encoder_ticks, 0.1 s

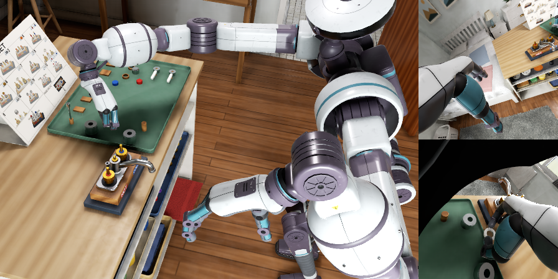R joints 117 9 -76 47 113 -93 -86, 856 64 919, 1 -1 -100, -57 82 -1, 13, tips 24 34 133, 26 80 136, 9 55 81. L joints 15 78 72 104 87 -108 3, 451 679 1229, 1 0 -100, -100 0 -1, 119, tips 21 14 152, 30 -130 154, 6 -130 154. Torso joints 351. Camera 505 1171 1927, 0 -73 -68, -100 -6 6
3374,2150,1184,2582,3333,989,1074,13,24,34,133,26,80,136,9,55,81,2221,2937,2867,3233,3042,823,2083,119,21,14,152,30,-130,154,6,-130,154,351

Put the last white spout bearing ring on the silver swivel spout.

3390,2137,1188,2616,3337,1014,1149,0,24,37,132,27,76,134,9,55,81,2221,2937,2867,3232,3042,824,2083,119,21,14,152,30,-130,154,6,-130,154,350
